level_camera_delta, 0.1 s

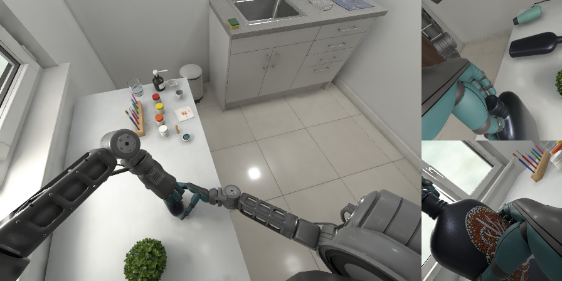R -139 689 138, -82 5 -57, -57 -2 82, 96, tips 15 -13 122, 22 112 120, 5 111 123, -12 111 120. L -143 557 138, -1 100 0, -83 -1 56, 40, tips 15 -20 124, 21 -74 126, 4 -75 125, -13 -75 122. Base. Camera 817, 0 85 52, 100 0 0

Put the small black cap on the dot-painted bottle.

R501503498500500500499t493538502i500477506m499481503r499486504 L502501499501447500501t500500500i500500500m500500500r500500500 B500500500
